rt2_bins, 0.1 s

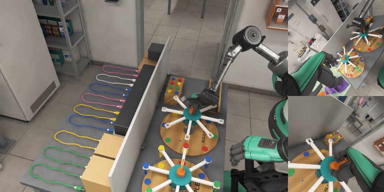R 456 -51 165, 2 -1 -100, 34 -94 1, 23, tips 17 29 124, 22 67 125, 4 67 125, -13 62 122, -28 64 109. L 267 356 417, 0 0 -100, -94 35 0, 46, tips 15 -16 125, 21 -77 126, 4 -77 125, -12 -78 122, -28 -80 109. Base. Camera 451 790 1023, 22 -70 -68, -96 -29 -1

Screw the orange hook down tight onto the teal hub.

0 129 128 128 128 129 85 233 128 128 128 128 128 128 128 128 128 128 128 128 128 128 128 128 128 128 128 128 128 132 128 128 128 128 128 128 128 128 128 128 128 128 128 128 128 128 128 128
